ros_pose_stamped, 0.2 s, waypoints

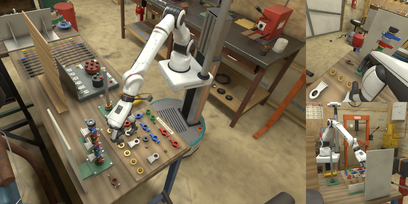R 608 527 125, -14 25 -96, 89 45 -1, 23, tips 24 35 154, 24 98 156, 9 61 105, -14 57 94, -30 55 85. Base. Camera 755 1105 983, -30 -64 -71, -93 35 8
pose: {position: {x: 0.6078, y: 0.5269, z: 0.1246}, orientation: {x: -0.518, y: -0.843, z: -0.072, w: 0.126}}
gripper: {position: 0.0233}
thumb: {thumb_x: 0.0240, thumb_y: 0.0349, thumb_z: 0.1543}
index: {index_x: 0.0242, index_y: 0.0976, index_z: 0.1562}
middle: {middle_x: 0.0089, middle_y: 0.0614, middle_z: 0.1054}
ring: {ring_x: -0.0141, ring_y: 0.0572, ring_z: 0.0936}
little: {little_x: -0.0301, little_y: 0.0551, little_z: 0.0846}
base: {forward: 0.0000, left: 0.0000, turn_left: 0.000}

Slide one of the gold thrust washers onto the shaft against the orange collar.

pose: {position: {x: 0.6017, y: 0.5462, z: 0.1050}, orientation: {x: -0.555, y: -0.821, z: -0.075, w: 0.113}}
thumb: {thumb_x: 0.0233, thumb_y: 0.0350, thumb_z: 0.1543}
middle: {middle_x: 0.0089, middle_y: 0.0614, middle_z: 0.1055}
ring: {ring_x: -0.0141, ring_y: 0.0573, ring_z: 0.0936}
little: {little_x: -0.0297, little_y: 0.0551, little_z: 0.0846}
